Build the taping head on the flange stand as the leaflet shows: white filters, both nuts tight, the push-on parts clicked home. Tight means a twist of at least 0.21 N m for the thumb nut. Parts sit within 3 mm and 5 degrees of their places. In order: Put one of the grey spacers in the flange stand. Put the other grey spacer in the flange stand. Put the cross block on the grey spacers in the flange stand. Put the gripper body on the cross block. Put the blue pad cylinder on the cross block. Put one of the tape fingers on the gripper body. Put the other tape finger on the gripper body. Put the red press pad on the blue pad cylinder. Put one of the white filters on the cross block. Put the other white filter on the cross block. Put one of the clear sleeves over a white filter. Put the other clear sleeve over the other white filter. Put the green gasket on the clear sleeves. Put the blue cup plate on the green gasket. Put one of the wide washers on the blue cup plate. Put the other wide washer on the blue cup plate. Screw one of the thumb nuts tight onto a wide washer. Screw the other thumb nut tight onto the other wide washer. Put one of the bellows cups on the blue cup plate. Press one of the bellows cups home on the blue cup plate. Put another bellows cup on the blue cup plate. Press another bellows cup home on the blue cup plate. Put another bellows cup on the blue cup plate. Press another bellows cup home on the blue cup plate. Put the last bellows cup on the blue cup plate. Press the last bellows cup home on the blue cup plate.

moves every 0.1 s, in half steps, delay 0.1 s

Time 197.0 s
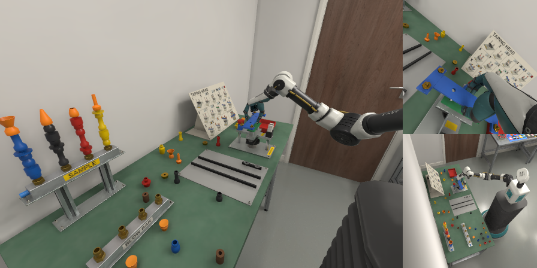C526 R563586465500600499415500553032t515522624i524569626m506569625r490542556l478542551e637571403

hold
hold
hold
R501504498
R500510500
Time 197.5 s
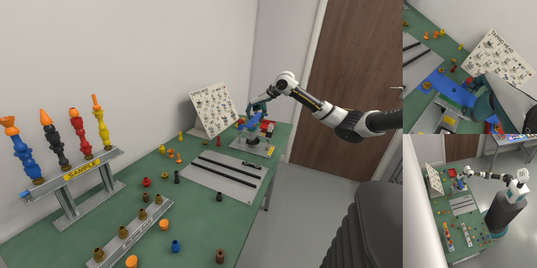C526 R564586465500600499415500553032t515523624i524569626m506569625r490542556l478542551e637571403

R500512500
R499506497
R500506496
R500506496
R502504497
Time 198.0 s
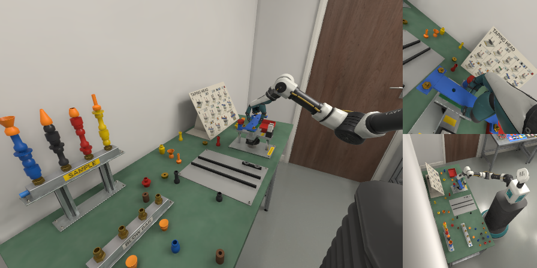C526 R564590466500600499415500553032t515523624i524569626m506569625r490542556l478542551e637572402

hold
hold
hold
R499508497
R499522497
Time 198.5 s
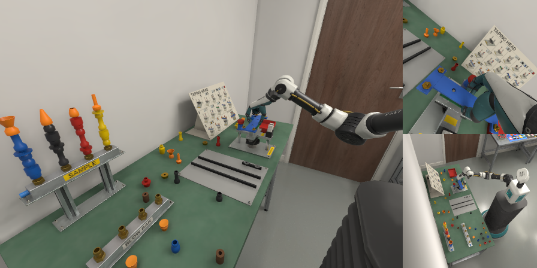C526 R564591466500600499415500553032t515523624i524569626m506569625r490542556l478542551e638572402

R501528498
R501520498
R502518497
hold
hold
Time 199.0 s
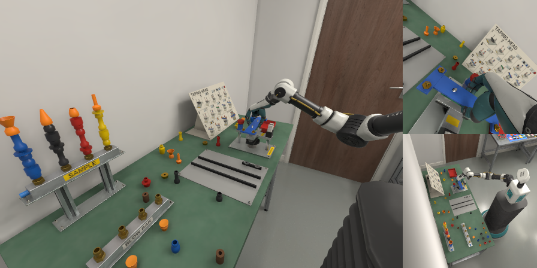C526 R564594466499600500415499553032t515522624i524569626m506569625r490542556l478542551e638574401

hold
R502514497
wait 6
R501508498
R501502498
R504502498
hold
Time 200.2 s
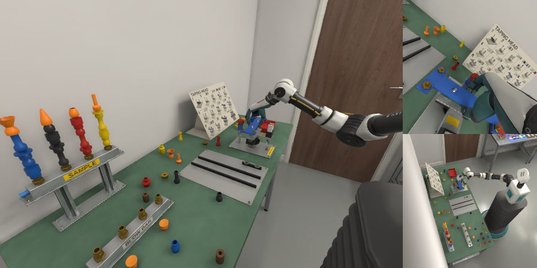C526 R564594466500600500415500553032t516522624i524569626m506569625r490542556l478542551e638573401

R503500499
R501496498
R498494496
hold
R499494495
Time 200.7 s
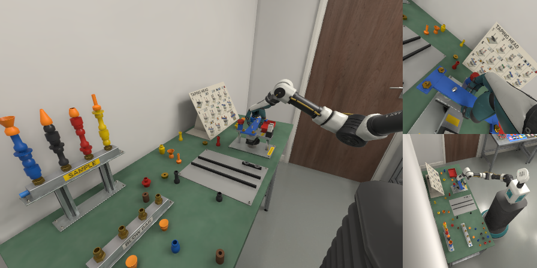C526 R564595466500600499415500553032t516522624i524569626m506569625r490542556l478542551e638574401

R501494494
Rt502536487r500501500
R504496498
R501498498
hold
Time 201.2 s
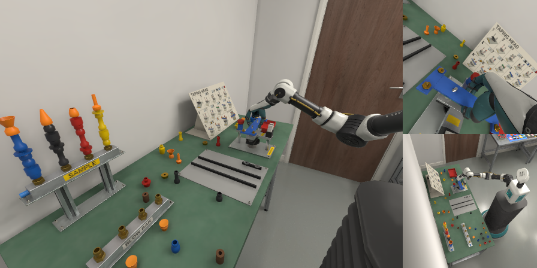C526 R564595466500600499415500553032t515522624i524569626m506569625r490543556l478542551e638574401

R499502497
R499504497
hold
hold
R501504498t502519495i499490497m500491497
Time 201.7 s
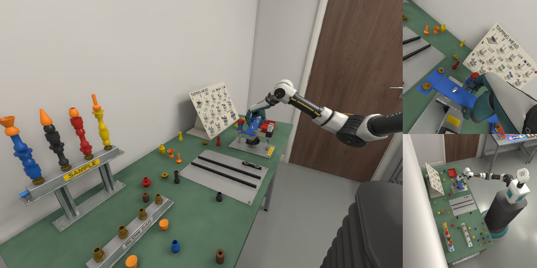C526 R564595466500600500415500553032t515522624i524569625m506569625r490543556l478542551e638574401

Rt500499500i500499500m500499500
R502502497t500498500i500502500m500502500
R500496496t500497500i500505500m500505500
R500472496t500494500i500509500m500509500r500499502l500499501
R499444497m500508500r500500504l500499503
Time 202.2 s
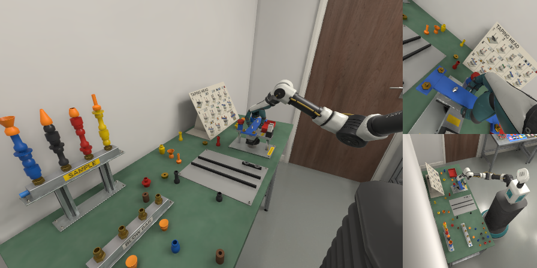C526 R564594466500600499415501553042t515517624i524574625m506574625r490543556l478541551e638573401

R501428498t500498500i499504500m500503500r500499504l500499503
R500434496l501498505
R500458496t500502500r500497504l500500503
Ri500499500r500498504l500501503
Rr500499505l500500502
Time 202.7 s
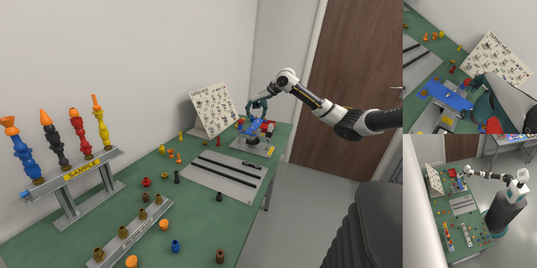C526 R564582466500600499415500553047t515516625i523578625m506577625r490540563l478540557e636569404

R501496498r500500502l500500502
Rr500500502
Rt500499500i500502500m500499500
Rt500493501i498509501m499491497
Rt500483501i495519501m499475480
Rt500476499i495523499m500468460l501499500
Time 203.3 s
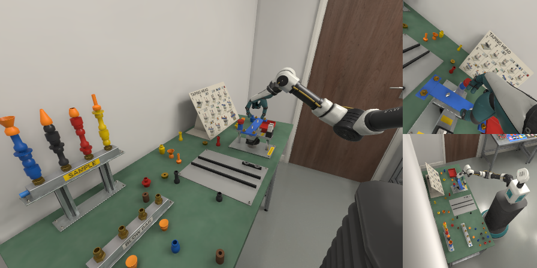C526 R564582466500600499415500553050t515512625i522583626m506571623r490540566l478540559e636569404

Rt500479498i494518497m500479461l501499501
Rm500492475
Rm501498490
Rm501499494
Rm501500495
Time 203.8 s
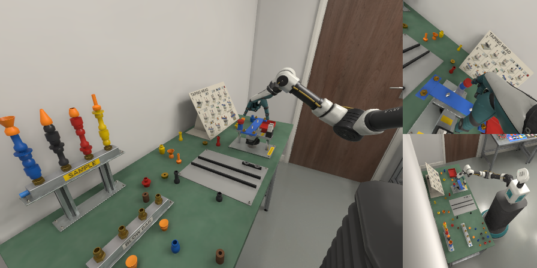C526 R564582466500600499415500553071t515488623i516605624m506543579r490540566l479539560e636569404

R498496480t500515501i499489501
R494496450t500518498
R491496421t500516495i500487499
R488496401t500512488i500488489
R486496393t501510486i501486483
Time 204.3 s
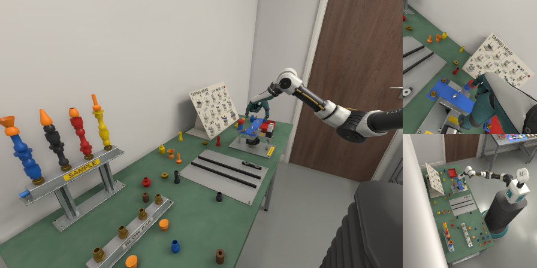C526 R563582455500600500415500553045t515507620i515590624m506543574r490540566l479539560e642572402

R484498391t502512488i501489485
R485500390t502513494i502490493
R486504392t501508497i501490498
R488524405i501495500
R489556427t500499500i501496500
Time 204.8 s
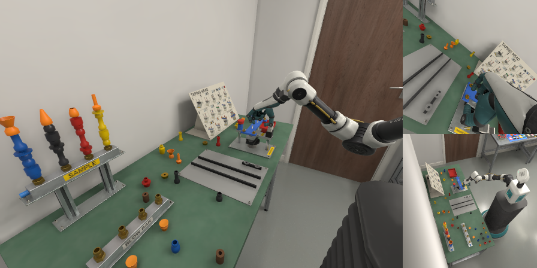C526 R559583429500600500415500553019t517524606i517571608m506543574r490540566l479539560e639584391

R493582448t500499500i500498500
R495590465t500501500
R495584476t500501499i500498499
R497572482t500504499i501495498m500500498r500501498l500500498
R499552486t500501500i500499500m499500500r500500499l500499500
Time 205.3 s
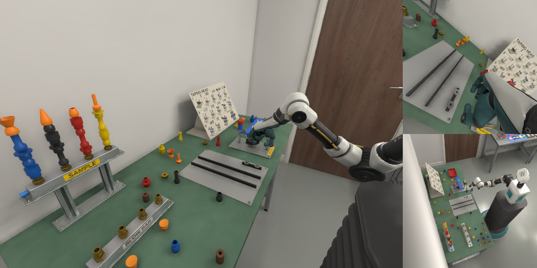C526 R558603419500600499415500553016t517524606i517567607m506543574r490540566l479539560e638597373

R499524490t500503500i500497500m500500499r500500499l500500499
Rt500500501i499503501m500500501r500500501l500500501
hold
hold
Ri500501500
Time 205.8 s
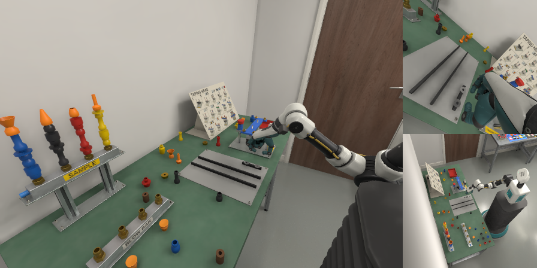C526 R558608417500600499415500553014t517526606i517568607m506543574r490540566l479539559e638599370

hold
R498498499
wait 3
R498526499
R498556499
R499574497
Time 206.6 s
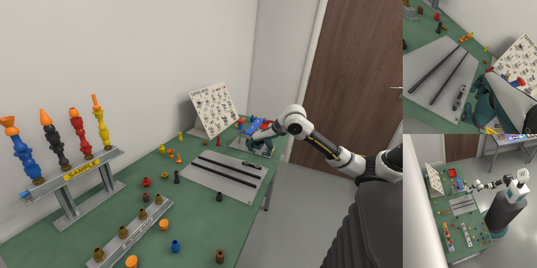C526 R557614418500600499415501553015t517526606i517568607m506543574r490540566l479539559e639600368

R501568498
R501556498
R501540498
R499522497
R499508497
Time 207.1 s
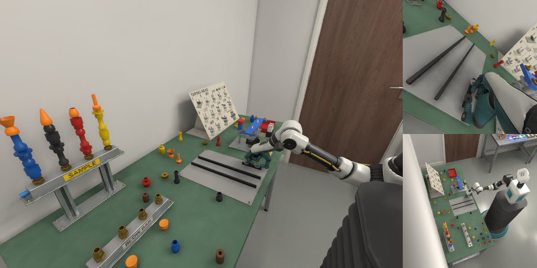C526 R558626418500600499415500553015t517526606i517568607m506543574r490540566l479539559e640602362

hold
Ri500500501
hold
Rt501510500i501490501
Rt500502500i500499500
Rt500504499i500498499m500500497r500500497l501500497
Rt500503499i500499499
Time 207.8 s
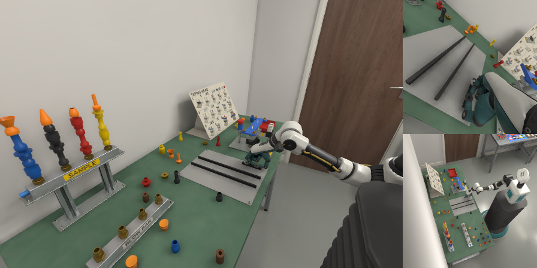C526 R558626418500600500415500553009t517530606i518564607m506543574r490540566l479539559e641602362

Rm500500497r500500497
Rt501502500m500500497r500500497l500500498
hold
Rt501503500i501497500m500500497r500500497l500500498
Ri500497500m500500497r500500497l500501498
R499500497
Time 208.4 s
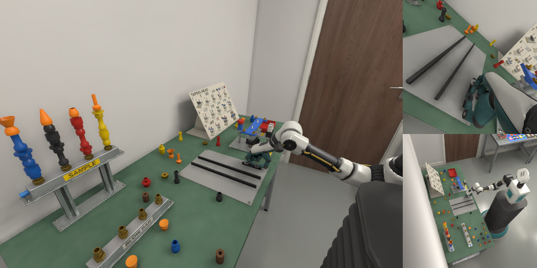C526 R558626418500600500415500553009t517530606i518564607m506544568r490540560l479539555e641602362

R499484497t500503499m500500497r499501498l500501498
R500462500
R500428507t500504499i500496499m500501498r500501499l500501499
R503408518500498500500t500502499i500497499m500501500r500501500
R506396529m500500502r500501501l500500501
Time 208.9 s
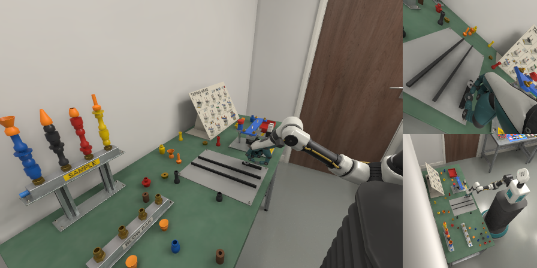C526 R558617419500600499415500553009t517531607i518564608m506544564r490541558l478541552e641599369

R508396537500498500500r500500502
R509392540500498500500m500500502l501499502
R506392541m500500502
R508394542500498500500
R510400547500498500500
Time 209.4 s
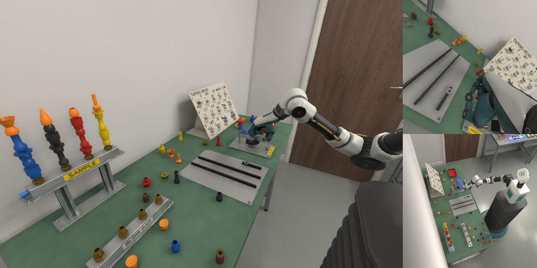C526 R560592429500600499414500551009t517530606i518564608m506544567r490541560l479540554e645583392

R514424564500496500500
R518450584
R521476600500496500500
R522490605500496500500
R521496607500496500500
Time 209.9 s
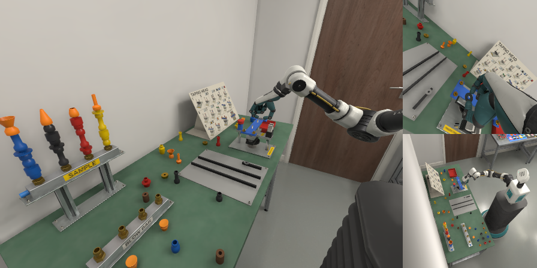C526 R565579449500600499413501548009t517530606i518564608m506544568r490541560l479540554e647567404

R520500604502496501500t500503499
R519516594502496501500i500496498m500500499
R517534579502496501500t500504499i501496498m500500498r500501499l500501499
R514550556r500501498
R508554535m500500498l500501498
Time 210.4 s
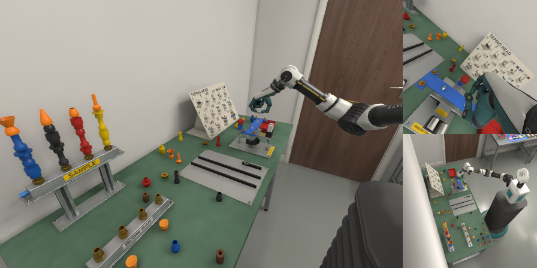C526 R569583473500600498411501545009t517530607i518564608m506544567r490542559l479541554e639565407

R505538515
R502514501
Rt500503499i500498499l500500501
Rm500500502r500500501l500499501
Rr500499502l500499502
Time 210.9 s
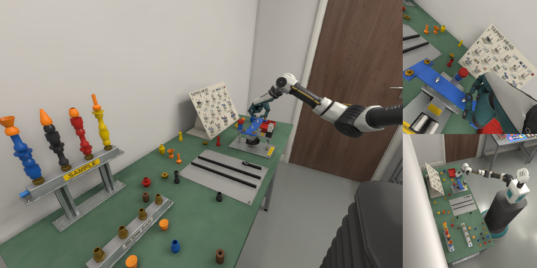C526 R570590476500600499411500545009t517530607i518564608m506544565r490542558l478541553e638566406

Rm500500502
R502498497
R502504497
R502510497
R502512497500498500500
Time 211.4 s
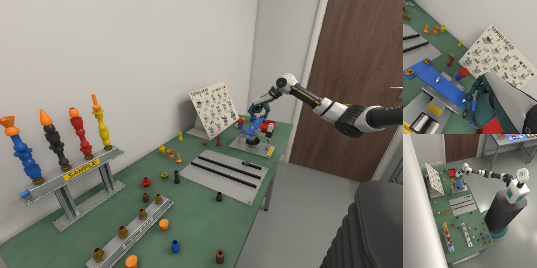C526 R570591476500600499411500545009t517530607i518564608m506544567r490541560l478540554e638567406

R502508497
hold
R499498497
hold
hold
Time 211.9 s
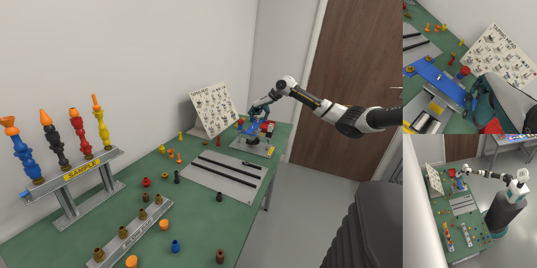C526 R570593476500600499410500545009t517530607i518564608m506544567r490541560l478540554e638567405

hold
hold
hold
R503494495
hold
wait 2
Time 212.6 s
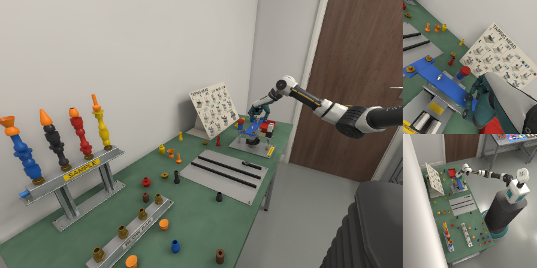C526 R571593476500600499410500545009t517530607i518564608m506544567r490541560l478540554e639567405

R499498497
hold
R499498497
R501498498
R501500498
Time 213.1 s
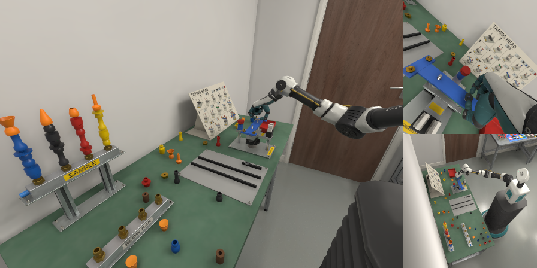C526 R570593476500600499410500545009t517530607i518564608m506544567r490541560l478540554e639567405

R502500497
R500500496
hold
hold
hold
R501502498
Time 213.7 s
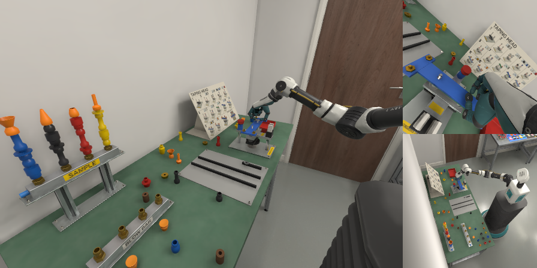C526 R570594476500600499410500545009t517530607i518564608m506544567r490541560l478540554e639567405

R501508498
R500512496
R500510496
hold
R501500498
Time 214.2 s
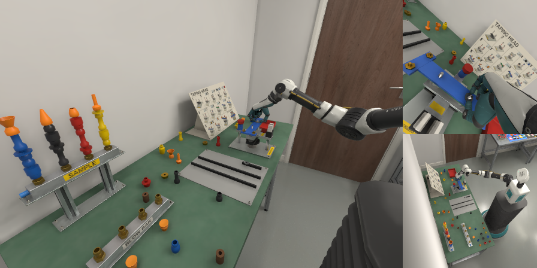C526 R570596476500600499410500545009t517530607i518564607m506544567r490541560l478540554e639568405

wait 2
Rt500501500i500499500
R502496497t500500501i500499500
Rt500498500i500502500
R499490497t500496500i500504500
R499460497
R498430492t500497500m500500502r500500502l500500501
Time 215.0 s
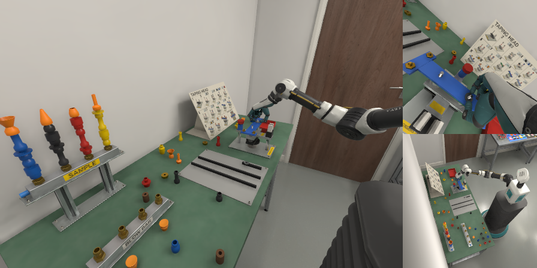C526 R570596476500600499410500545013t517528607i518567607m506544567r490541560l478540554e638568405

R488422470500502500500m500500504l500500502
R473438443500504500500m500500505l500500503
R459462419500504500500m500500504r500500502l500500502
R450484402500504500500m500500503l500500502
R447496393500504500500r500500502
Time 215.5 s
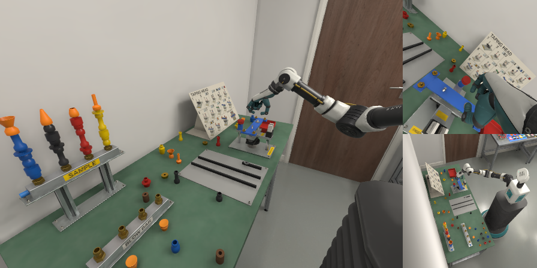C526 R564582464500600499412500547015t517526607i518568608m506544573r490541563l478540557e638569404

R447498393500504500500r500500502
R447504395500504500500
R448518398498504499500r500499502l501499501
R454544408498504499500
R462570425498504499500
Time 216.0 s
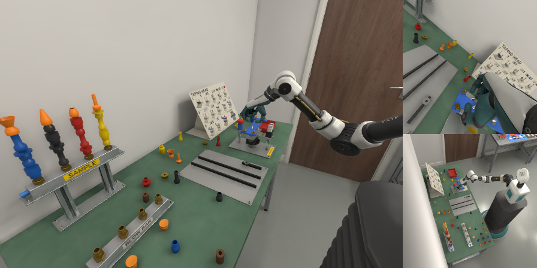C526 R551585439499600499413500550015t517526607i518568608m506544574r490540566l478540559e625585390

R471584439
R473586447501502498500
R478576455
R482562459502502501500
R489536475
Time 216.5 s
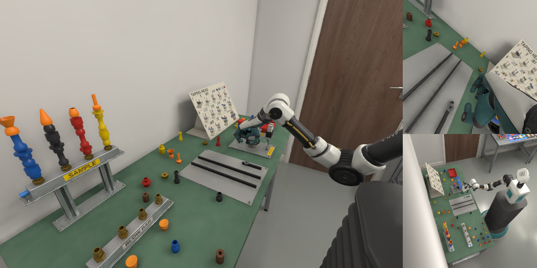C526 R544605425500600499415501552015t517526607i518568608m506544574r490540566l479539559e619598370

hold
hold
R501496498
hold
R505512499
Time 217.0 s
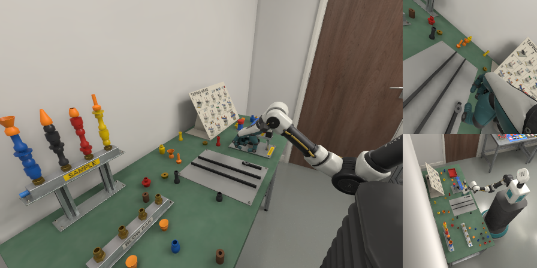C526 R543608423500600500415500553015t517526607i518568608m506544574r490540566l479539559e619599368

R514540499
R521564503
R520570502
R513562501500500500500
R505550499
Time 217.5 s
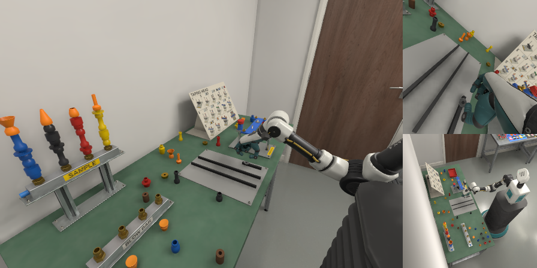C526 R547621424500600499415500552015t517526607i518568608m506544574r490540566l479539559e626601365

R501532498
R499514497
R500504496
Ri499500501
Rt501500500
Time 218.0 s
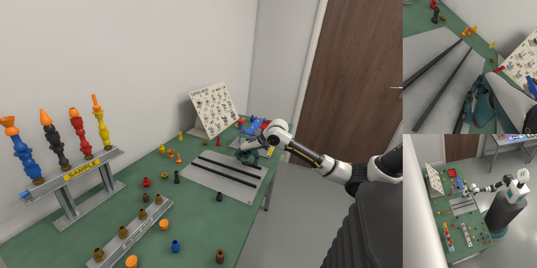C526 R547626424499600500415500553015t516526606i517568607m506544574r490540566l479539559e627601364

Rt501506500i500495501
Ri500499500
Rt500503499i500498499m500500499r500500498l500500499
Rt500502499i500498499m500500497r500500497l500500497
Rl501500497
Rm500500497r500500497
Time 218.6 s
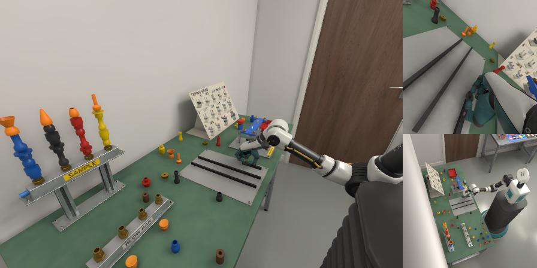C526 R547626424499600500415500553009t517531605i518565606m506544572r490540563l479539557e627602364

Ri500497500m500500497r500500497l501501498
hold
Rt500502500m500500497r500500497l500500498
Rm500500497l500500498
R502490497
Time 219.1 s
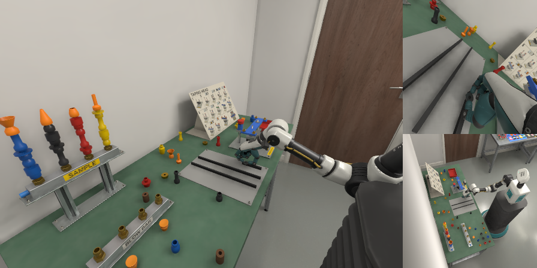C526 R547626424499600500415499553009t517531605i518565607m506544567r491540559l479540554e627601364

R502470497m500500497r499501499l500501499
R499438497
R498408499t501503499m500501499l500501499
R498390499t501502500i500498500m500500501r500502500l501500500
R501382498m500500502r500501501l500500501
